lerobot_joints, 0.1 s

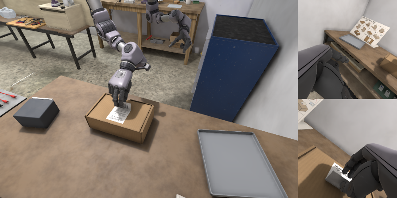R joints 23 -6 63 -60 -59 74, 625 -329 115, 22 -28 -93, 56 -75 36, 16, tips 15 33 123, 22 64 125, 5 63 125, -11 41 61, -27 39 55. L joints -14 10 121 48 -55 26, 431 154 153, 10 -81 -57, -99 -13 0, 71, tips 15 12 123, 26 -103 125, 5 -44 74, -11 -40 66, -27 -38 60. Torso joints 591. Base. Camera 1051 -495 561, -59 42 -69, 57 82 1
{"right_j1.pos": 22.9, "right_j2.pos": -6.1, "right_j3.pos": 62.9, "right_j4.pos": -60.4, "right_j5.pos": -59.2, "right_j6.pos": 74.5, "right_grip.pos": 16, "right_thumb_x.pos": 15.2, "right_thumb_y.pos": 33.3, "right_thumb_z.pos": 122.6, "right_index_x.pos": 22.0, "right_index_y.pos": 64.5, "right_index_z.pos": 125.2, "right_middle_x.pos": 5.0, "right_middle_y.pos": 63.5, "right_middle_z.pos": 124.6, "right_ring_x.pos": -11.5, "right_ring_y.pos": 40.9, "right_ring_z.pos": 60.8, "right_little_x.pos": -27.4, "right_little_y.pos": 39.0, "right_little_z.pos": 54.9, "left_j1.pos": -14.1, "left_j2.pos": 10.2, "left_j3.pos": 121.5, "left_j4.pos": 48.3, "left_j5.pos": -55.3, "left_j6.pos": 25.9, "left_grip.pos": 74, "left_thumb_x.pos": 14.7, "left_thumb_y.pos": 12.2, "left_thumb_z.pos": 122.6, "left_index_x.pos": 25.7, "left_index_y.pos": -103.2, "left_index_z.pos": 125.2, "left_middle_x.pos": 5.0, "left_middle_y.pos": -43.8, "left_middle_z.pos": 74.0, "left_ring_x.pos": -11.3, "left_ring_y.pos": -40.3, "left_ring_z.pos": 65.9, "left_little_x.pos": -27.0, "left_little_y.pos": -37.6, "left_little_z.pos": 59.5, "t1.pos": 591.4, "forward.pos": 0.0, "left.pos": 0.0, "turn_left.pos": 0.0}

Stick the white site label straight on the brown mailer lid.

{"right_j1.pos": 26.8, "right_j2.pos": -4.4, "right_j3.pos": 63.1, "right_j4.pos": -46.1, "right_j5.pos": -65.3, "right_j6.pos": 65.3, "right_grip.pos": 38, "right_thumb_x.pos": 14.4, "right_thumb_y.pos": 17.3, "right_thumb_z.pos": 124.6, "right_index_x.pos": 22.5, "right_index_y.pos": 69.3, "right_index_z.pos": 125.1, "right_middle_x.pos": 5.0, "right_middle_y.pos": 68.4, "right_middle_z.pos": 125.0, "right_ring_x.pos": -11.5, "right_ring_y.pos": 40.1, "right_ring_z.pos": 64.6, "right_little_x.pos": -27.5, "right_little_y.pos": 38.2, "right_little_z.pos": 57.6, "left_j1.pos": -14.2, "left_j2.pos": 10.2, "left_j3.pos": 121.5, "left_j4.pos": 48.3, "left_j5.pos": -55.4, "left_j6.pos": 25.9, "left_grip.pos": 74, "left_thumb_x.pos": 14.8, "left_thumb_y.pos": 12.3, "left_thumb_z.pos": 122.6, "left_index_x.pos": 26.0, "left_index_y.pos": -105.1, "left_index_z.pos": 124.1, "left_middle_x.pos": 5.0, "left_middle_y.pos": -43.8, "left_middle_z.pos": 74.1, "left_ring_x.pos": -11.4, "left_ring_y.pos": -40.3, "left_ring_z.pos": 66.0, "left_little_x.pos": -27.1, "left_little_y.pos": -37.6, "left_little_z.pos": 59.6, "t1.pos": 591.2, "forward.pos": -0.1, "left.pos": 0.0, "turn_left.pos": 0.0}
